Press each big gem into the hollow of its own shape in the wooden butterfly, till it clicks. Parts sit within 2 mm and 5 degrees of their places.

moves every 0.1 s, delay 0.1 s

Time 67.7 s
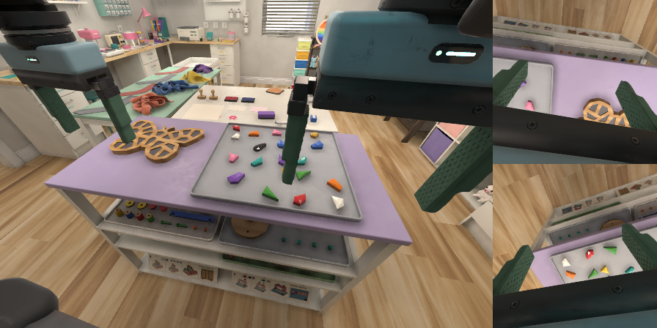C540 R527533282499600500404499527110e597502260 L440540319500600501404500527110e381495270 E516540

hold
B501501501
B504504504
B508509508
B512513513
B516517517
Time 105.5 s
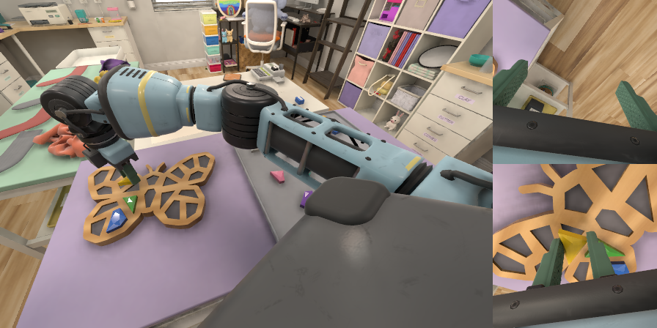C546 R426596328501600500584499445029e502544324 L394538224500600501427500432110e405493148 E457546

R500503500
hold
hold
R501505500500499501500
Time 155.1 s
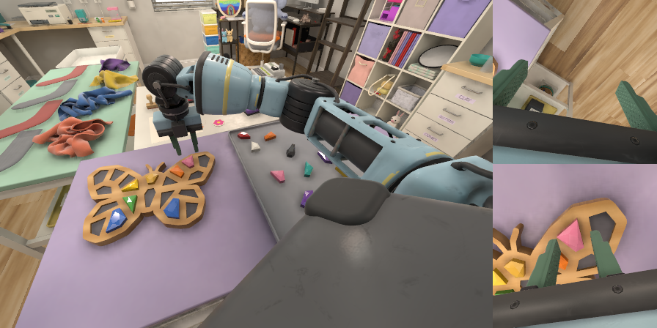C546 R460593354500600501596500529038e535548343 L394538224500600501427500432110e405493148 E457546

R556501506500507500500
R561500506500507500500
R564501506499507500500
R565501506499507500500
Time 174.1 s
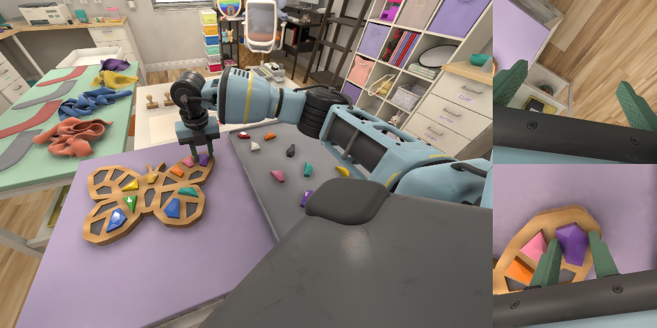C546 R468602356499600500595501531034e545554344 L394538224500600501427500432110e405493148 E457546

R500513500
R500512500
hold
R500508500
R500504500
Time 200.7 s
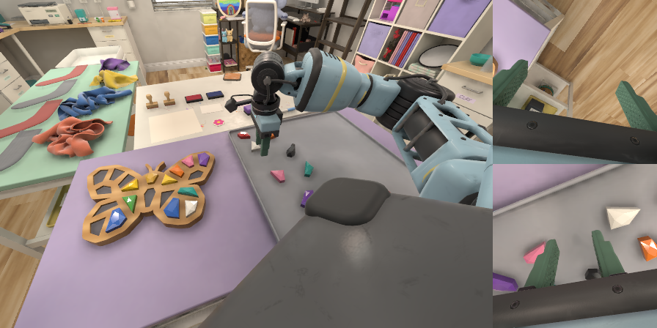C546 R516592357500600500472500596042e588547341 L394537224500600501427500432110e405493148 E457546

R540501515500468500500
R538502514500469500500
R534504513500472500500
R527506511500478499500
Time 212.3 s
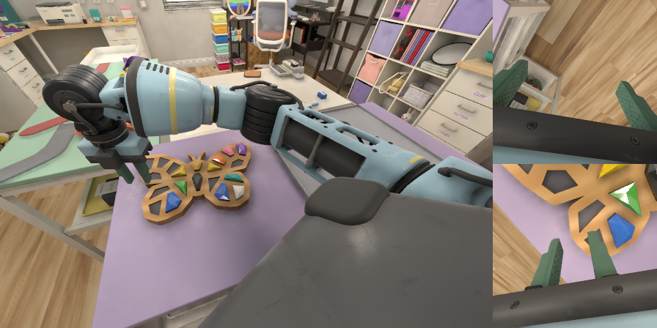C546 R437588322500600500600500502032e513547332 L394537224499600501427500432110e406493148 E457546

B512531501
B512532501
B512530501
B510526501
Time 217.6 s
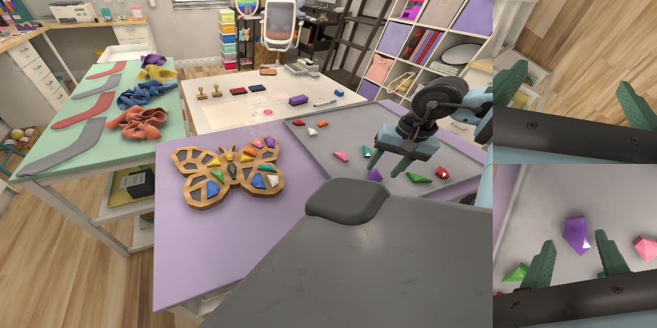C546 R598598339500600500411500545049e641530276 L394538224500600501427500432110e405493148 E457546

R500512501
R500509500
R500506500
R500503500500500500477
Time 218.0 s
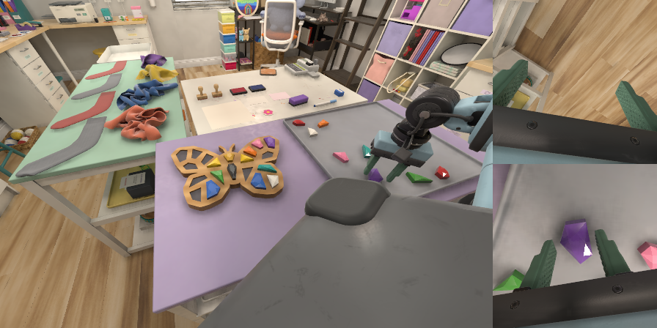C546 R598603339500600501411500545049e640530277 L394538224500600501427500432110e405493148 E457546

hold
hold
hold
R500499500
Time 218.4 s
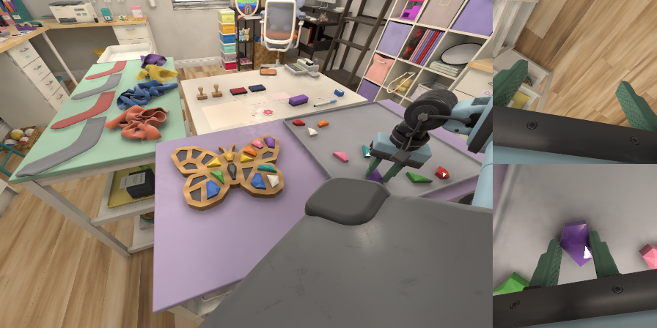C546 R598604339500600500411500545034e640530277 L394538224500600501427500432110e405493148 E457546

R500493500e500502499
R499487500e501503497
R497480501500501500500
R493475504500504500500
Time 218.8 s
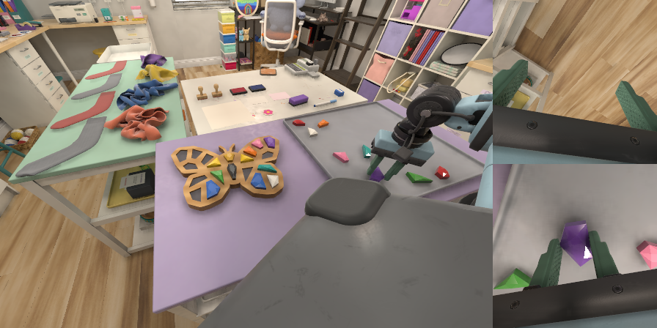C546 R598601339500600501411500545034e641531276 L394538224500600501427500432110e405493148 E457546

R483478509499509500500
R471484516499515500500
R458492522500523499500e488507547
R448497526500528499500
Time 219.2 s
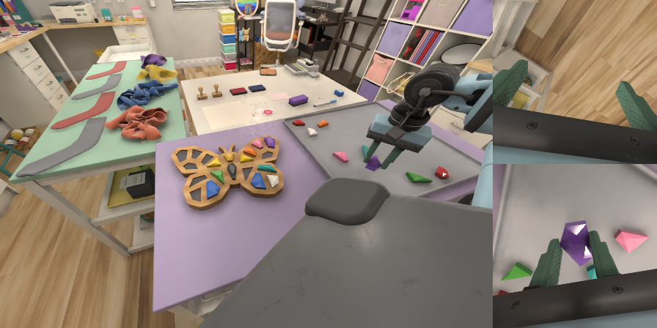C546 R590591343500600500417500556034e639529283 L394538224500600501427500432110e405493148 E457546

R442499527500530500500
R440500525500531501500
R439500523501532500500
R438500521501532500500
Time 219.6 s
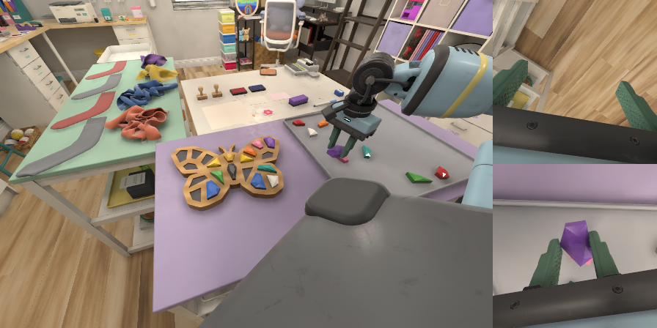C546 R566591354501600499450501586034e628535309 L394538224499600501427500432110e405493148 E457546

R437500518501531500500
R436499516501531500500
R436499514501532500500e446516538
R435499512501532501500e444511532
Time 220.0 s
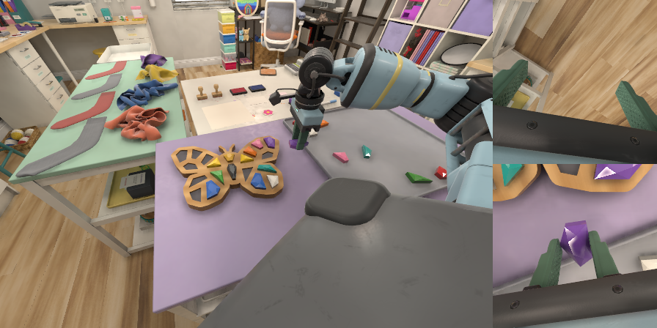C546 R538591362501600500495500600034e607544331 L394538224499600501427500432110e405493148 E457546

R435499510501531501500e441508527
R435500507500531500500
R435500505500532500500
R435500502501532500500
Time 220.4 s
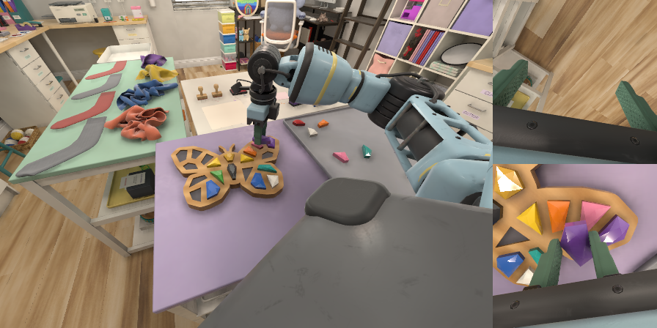C546 R509591366501600500542500591034e581548343 L394538224499600501427500432110e405493148 E457546

R434500500501531501500
R434500497501531501500
R435501495501532500500
R436502493501531500500
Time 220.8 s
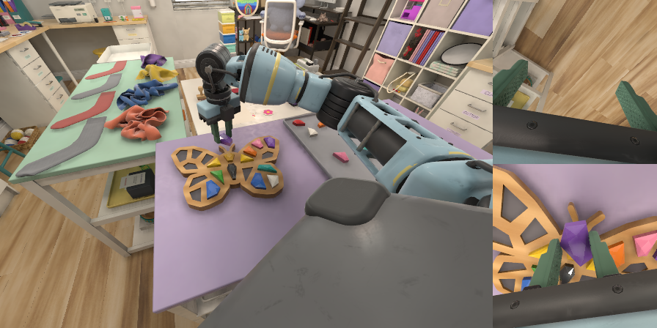C546 R480591366501600500579500561034e553549346 L394538224499600501427500432110e405493148 E457546

R441505492501528501500
R449508492501525501500
R465510494500518501500
R480511496500511501500
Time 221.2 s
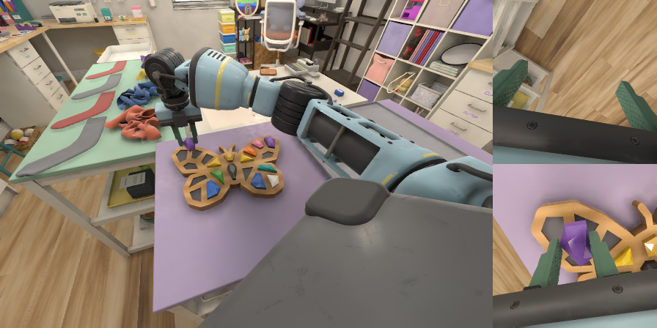C546 R454593363501600500597499523034e527549339 L394538224499600501427500432110e405493148 E457546

R491510499
R497507500
R500503501500500500500
hold
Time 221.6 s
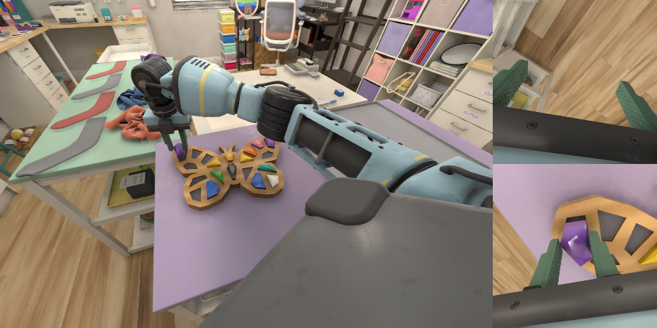C546 R449597361500600500599500513034e521550337 L394538224500600501427500432110e405493148 E457546

hold
hold
R501505500
R501509499500501499500
R501510500
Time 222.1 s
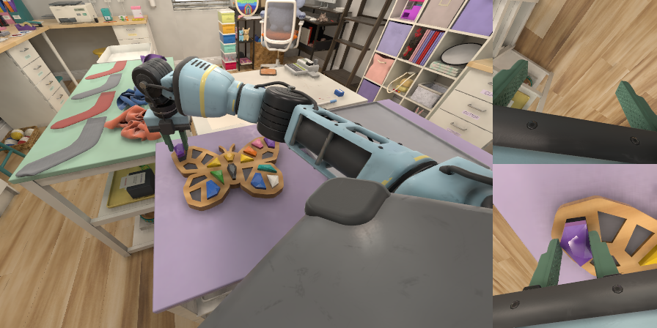C546 R449598361500600500599500513034e521550337 L394538224500600501427500432110e405493148 E457546

R500507501500500500500
R500505501
R498503501
R498501499
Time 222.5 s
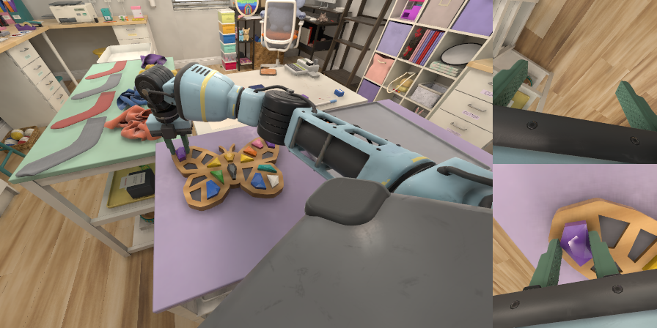C546 R449601362501600500599499512034e521552336 L394538224500600501427500432110e405493148 E457546

R499502497
R501502498
R502502499
R502502501
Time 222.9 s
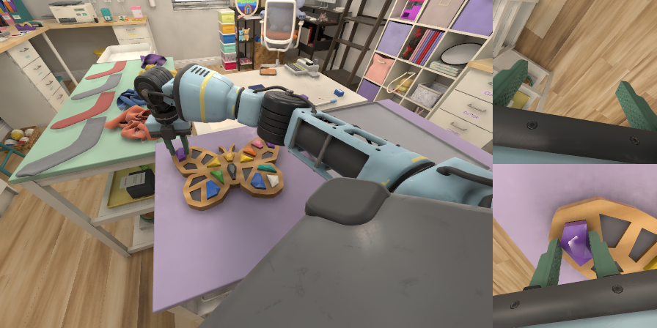C546 R449602361501600500599499512034e521552336 L394538224500600501427500432110e405493148 E457546

R501501502
R500502502
R499504501
R499507500
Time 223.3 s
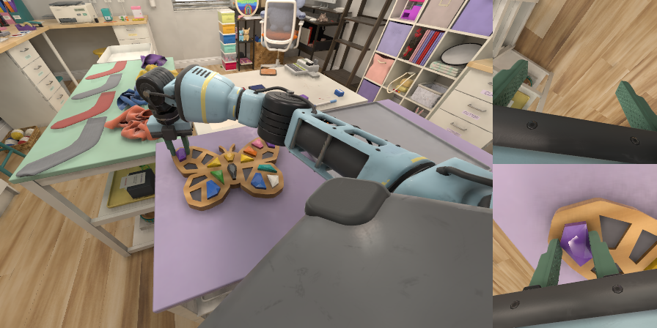C546 R449602361501600500599499512034e521552337 L394538224500600501427500432110e405493148 E457546

R500509500
R500511500
R500513501
hold
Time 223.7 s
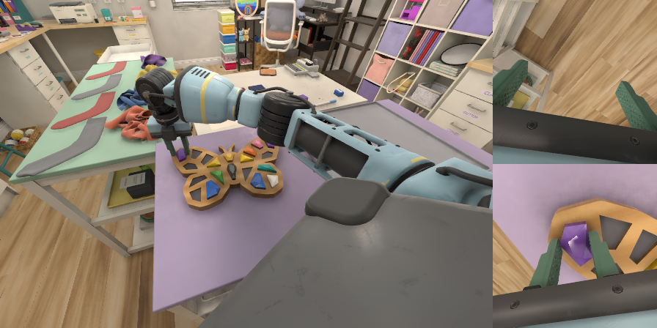C546 R449603361501600500599499512034e521553337 L394538224499600501427500432110e405493148 E457546

R500511501
R500508501
R500504501
R500501501
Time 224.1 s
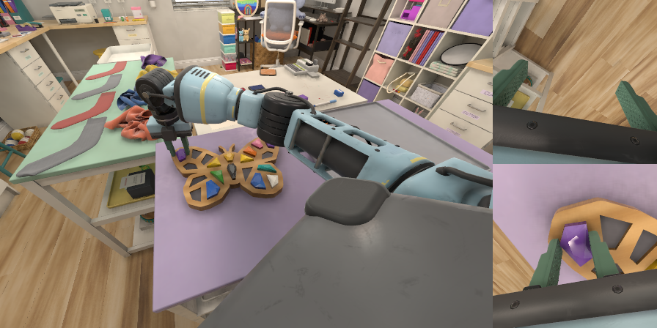C546 R449603361501600500599499512034e521552337 L394538224499600501427500432110e405493148 E457546

R500499501
R500498501
hold
R500498500
hold
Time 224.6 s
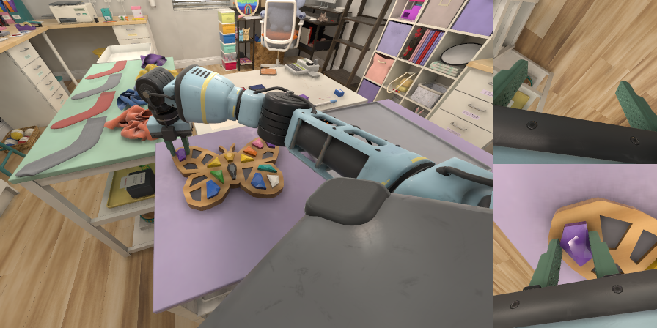C546 R449603361501600500599499512034e521552336 L394538224500600501427500432110e405493148 E457546

R500500500
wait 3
R500500500500500500510
R500500500500500500505
hold
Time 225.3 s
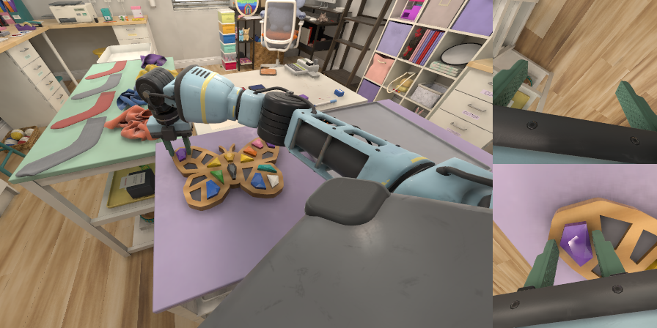C546 R449603361501600500599499512044e521552336 L394538224500600501427500432110e405493148 E457546

R500496500
R500490500
R501485499
R502483500
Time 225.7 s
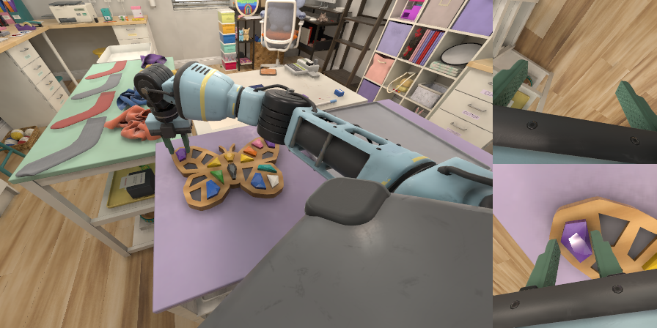C546 R449600361501600500599499512039e521551336 L394538224500600501427500432110e405493148 E457546

R507484503500498500500
R514487506500495500504
R527493513500491500500
R541498519500487500500
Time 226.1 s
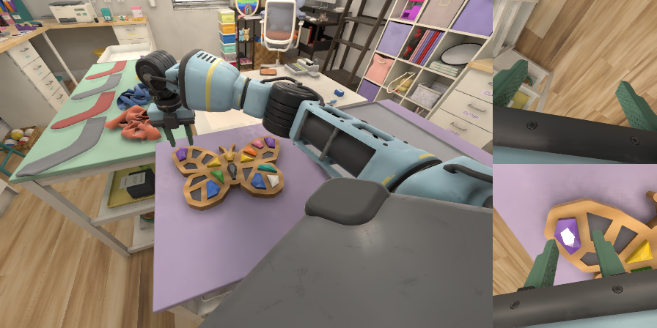C546 R454593363501600501598499518043e524548338 L394538224500600501427500432110e405493148 E457546

R551501524499484500500
R556500526499482500500
R558499527500482500500
R559500527500481500500
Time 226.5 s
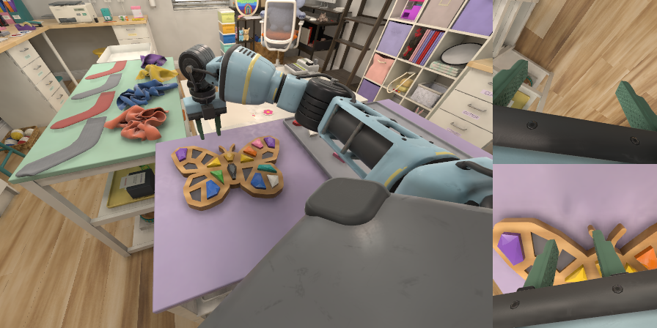C546 R476593374500600500591500541043e543549344 L394538224500600501427500432110e405493148 E457546

R559501527499481499500
R558500527500482499500
R558500527500482500500
R558500527500481500500
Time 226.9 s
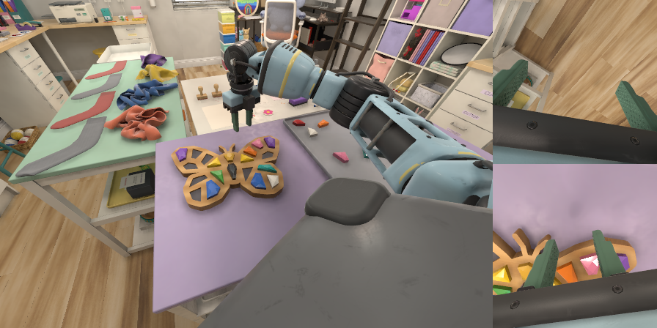C546 R502593386501600501576499565043e564549346 L394538224500600501427500432110e405493148 E457546

R558500528500481500500
R558500527500481500500
R558500527500481500500
R558501527500482500500
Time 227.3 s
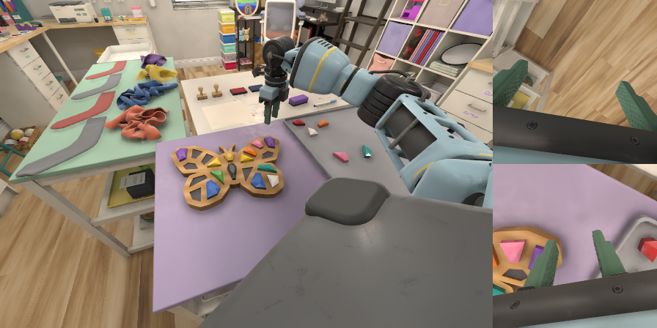C546 R528593398500600500554500584043e579547343 L394538224500600501427500432110e405493148 E457546

R553503525500483500500
R547504523500485500500
R535505517501489500500
R521506510501493500500
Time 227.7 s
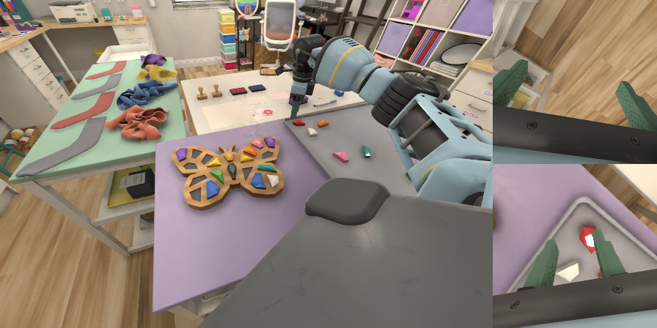C546 R550594409500600500533500594043e586546341 L394538224500600501427500432110e405493148 E457546

R510506505500496500500
R503505502
hold
R500501500
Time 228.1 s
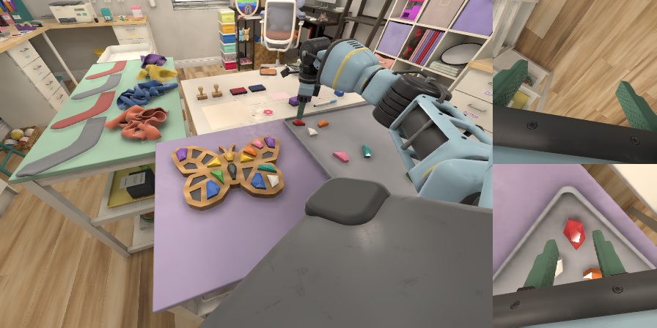C546 R554596411500600500528500596043e587547341 L394538224500600501427500432110e405493148 E457546

hold
hold
R500504500500499499500
R499508499
R498512499500499500500
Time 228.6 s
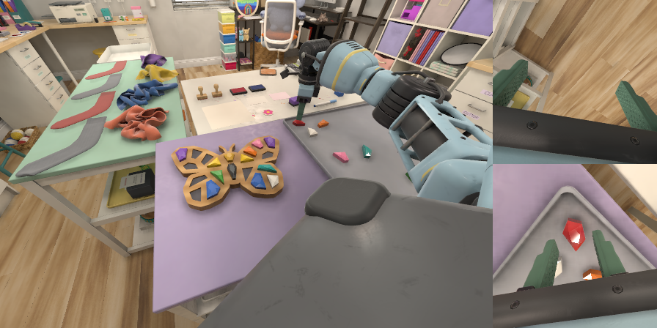C546 R554598411501600500527500596043e587547341 L394538224500600501427500432110e405493148 E457546

R499514499
R500513500
R500510500
R500506500
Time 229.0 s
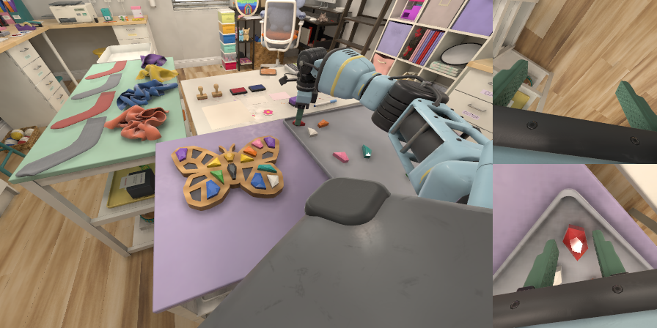C546 R554603410500600500527500596043e587549341 L394538224500600501427500432110e405493148 E457546

R500503500500500500476
R500501500
hold
hold
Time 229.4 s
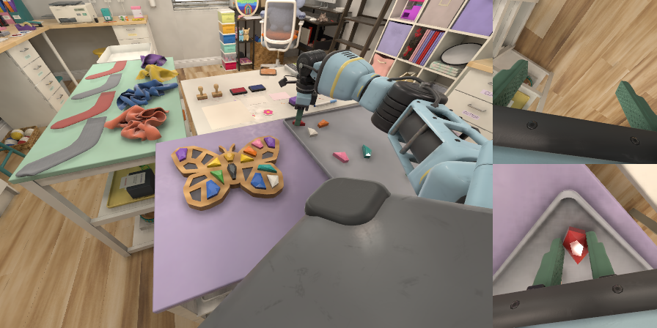C546 R554604410500600500527500596028e587549341 L394538224500600501427500432110e405493148 E457546

R500499500
R500493500
R500486500
R498478498
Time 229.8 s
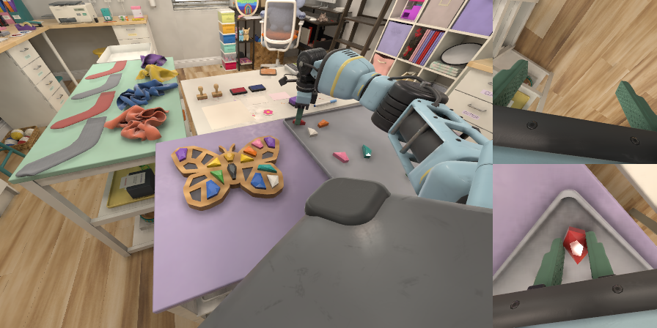C546 R554602410500600500527500596028e587549341 L394538224500600501427500432110e405493148 E457546

R494474496500499500500
R485477490e502491499
R475483483e501494500
R464491476e499497501
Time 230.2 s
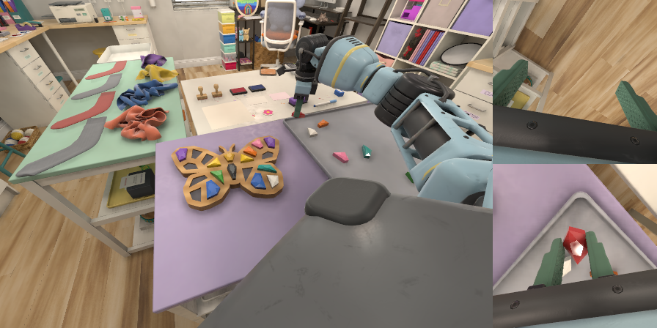C546 R549593407500600500526499597028e588546341 L394538224499600501427500432110e405493148 E457546

R455498471500499500500
R451500468
R450499468499499500500
R450500468
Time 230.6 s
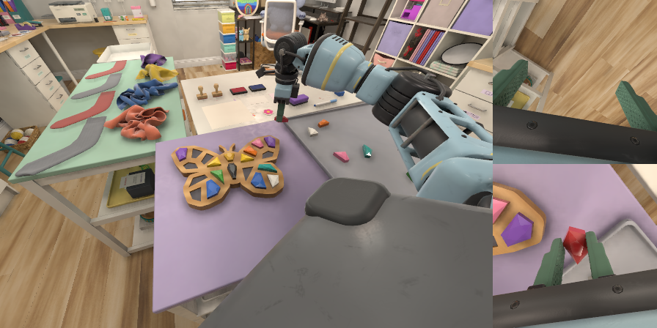C546 R529591394501600501525499597028e586545342 L394537224500600501427500432110e405492148 E457546

R450500468
R450501468500499500500
R450501467
R450500467500499500500
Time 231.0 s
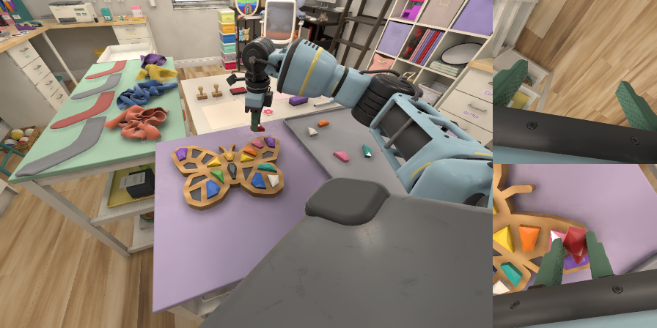C546 R507591380501600500524499597028e576547344 L394537224500600501427500432110e405492148 E457546

R450500468
R450500468500499500500
R449500467e460499500
R450500468500499501500
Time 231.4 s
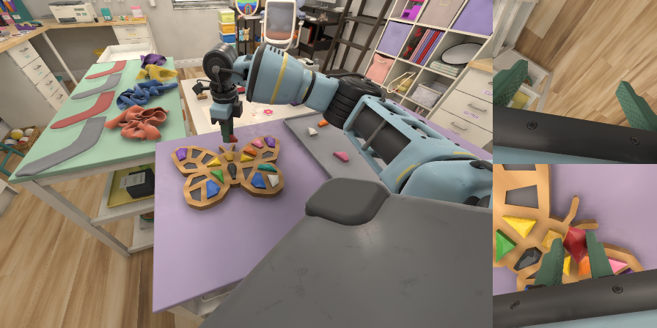C546 R485591365501600500523499597028e560549346 L394537224500600501427500432110e405493148 E457546

R451502469500499501500
R455506471500499500500
R461508475500499500500
R472510483
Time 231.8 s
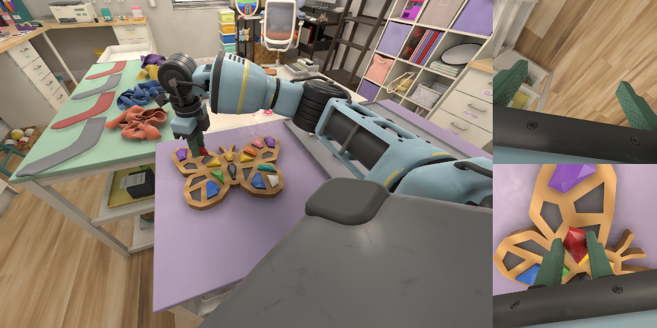C546 R464593352501600500522500598028e542550344 L394538224500600501427500432110e405493148 E457546

R484510490
R493509495
R498506498
R499503500
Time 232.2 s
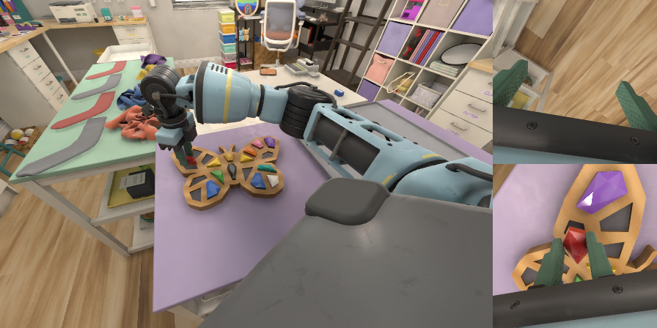C546 R458597348500600500521500598028e534552342 L394538224500600501427500432110e405493148 E457546

hold
hold
hold
R501504500
R500508500
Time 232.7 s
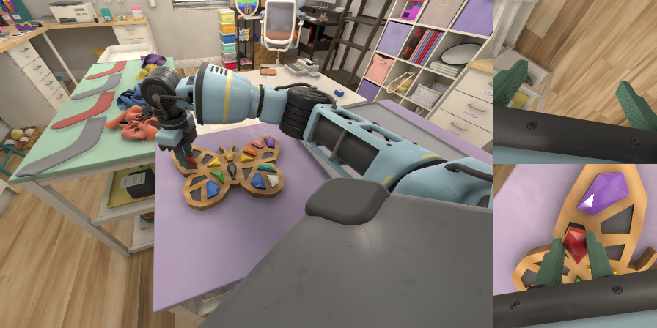C546 R458598348500600500521500598028e534552342 L394538224500600501427500432110e405493148 E457546

R499509500
R499507500
R500505499
R501503498
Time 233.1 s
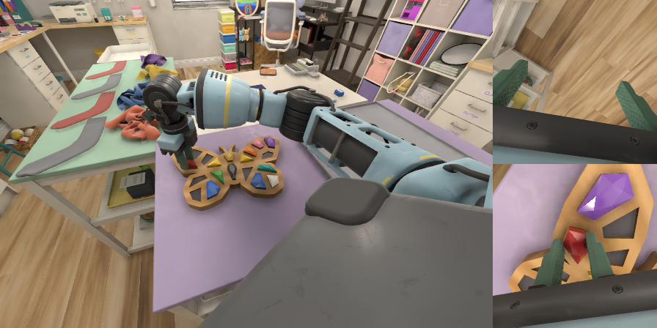C546 R458601348500600500521500598028e534554341 L394538224500600501427500432110e405493148 E457546

R502501499
R503502501
R501502502
R499502503
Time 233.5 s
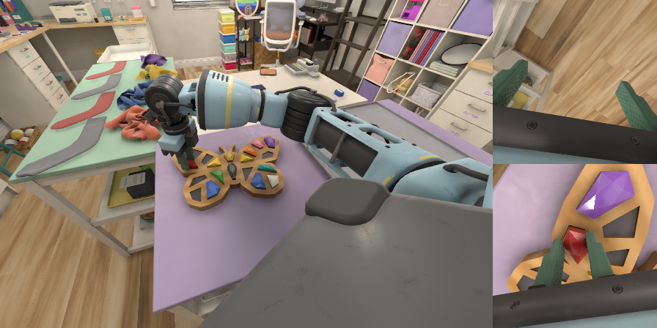C546 R458601348500600500521500598028e535554342 L394538224500600501427500432110e405493148 E457546

R498503502
R498503500
R499503499
R500505499
